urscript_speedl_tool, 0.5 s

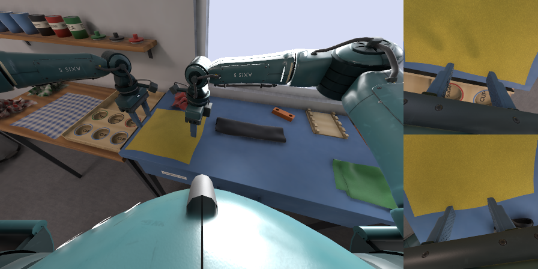R -21 362 352, -7 100 2, 25 0 97, 56. L -233 365 404, 6 100 -2, -26 0 -97, 57. Base. Head 0 49. Camera 1210, 0 75 66, 100 0 0

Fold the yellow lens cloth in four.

speedl(in_tool([-0.005, -0.006, 0.056, 0.00, 0.00, 0.00]), a=5) # right
rq_move(125) # right
speedl(in_tool([-0.005, 0.002, 0.056, 0.00, 0.00, 0.00]), a=5) # left
rq_move(124) # left
set_base([0.000, 0.000, 0.000])
set_head([0.00, 0.00])
